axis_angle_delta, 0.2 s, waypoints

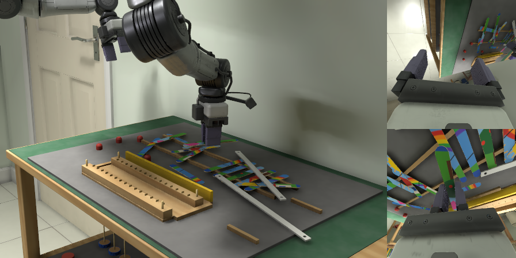R 296 -227 89, 0 0 -100, -11 -99 0, 17. L 222 330 235, 10 -38 -92, 22 -89 40, 94. Base. Camera -268 -1322 492, 41 87 -29, 91 -42 1

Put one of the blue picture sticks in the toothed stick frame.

right position: -2.4 -2.0 0.3; rotation: 0.00 0.00 -1.00 20.0; gripper: 1.4
left position: 0.0 0.0 0.0
base: 0.0 0.0 0.0
